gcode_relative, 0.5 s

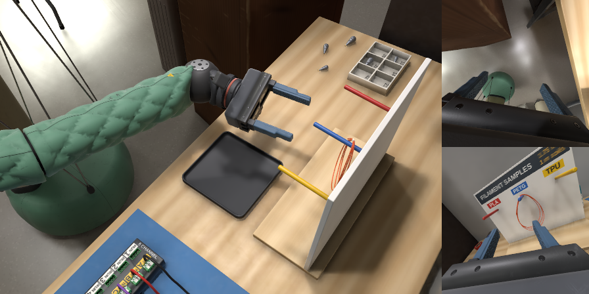R 753 -623 146, 76 -65 0, -62 -73 -27, 70. L 681 -127 185, 0 0 -100, 0 -100 0, 110. Camera 557 -1073 713, 7 59 -81, 98 -18 -5

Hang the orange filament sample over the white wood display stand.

M2
